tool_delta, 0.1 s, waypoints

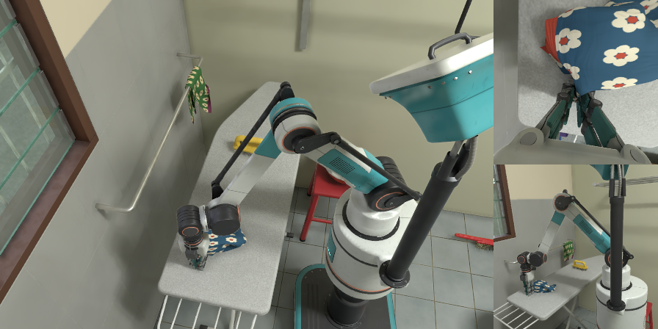R -197 1314 674, 0 100 0, 98 0 -21, 12. Camera 2213, -2 77 64, 100 3 0

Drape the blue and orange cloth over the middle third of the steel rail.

R499502501501500500495
